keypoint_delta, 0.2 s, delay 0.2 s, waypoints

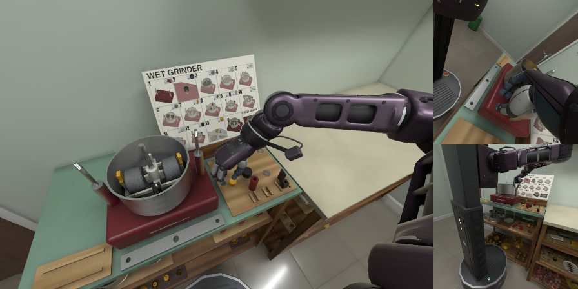R 29 355 227, -4 100 0, -94 -4 -34, 17, tips 13 24 105, 20 54 106, 6 54 105, -8 34 55, -18 33 50. Base. Head -8 46. Camera 1389, 0 72 69, 100 0 0

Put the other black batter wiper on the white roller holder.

R559524522503501502495500497t500500500r500500501l500500500 B501500500 E498500
